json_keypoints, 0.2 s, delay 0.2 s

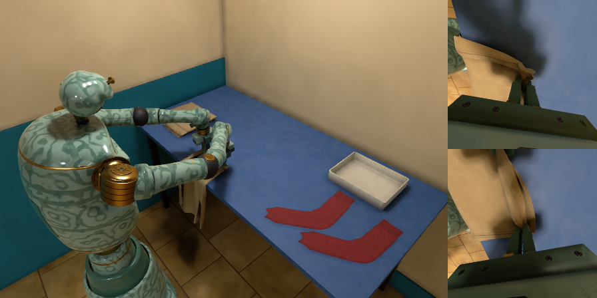R 599 -51 842, 4 7 -100, 100 1 4, 5. L 600 81 844, 3 -7 -100, 99 -17 4, 8. Base. Camera -76 -927 1778, 49 63 -61, 77 -64 -4
{"right": {"points": [594.2, -58.8, 961.5, 586.7, -50.8, 841.4, 611.3, -50.6, 842.4]}, "left": {"points": [597.2, 89.6, 964.1, 614.1, 78.7, 845.0, 586.9, 83.3, 843.9]}, "base": [0.0, 0.0, 0.000]}

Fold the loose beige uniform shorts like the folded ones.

{"right": {"points": [594.4, -58.9, 961.4, 589.2, -51.0, 841.4, 609.2, -50.8, 842.2]}, "left": {"points": [597.3, 89.9, 964.4, 612.6, 79.4, 845.3, 588.9, 83.3, 844.3]}, "base": [5.7, 0.0, 0.000]}
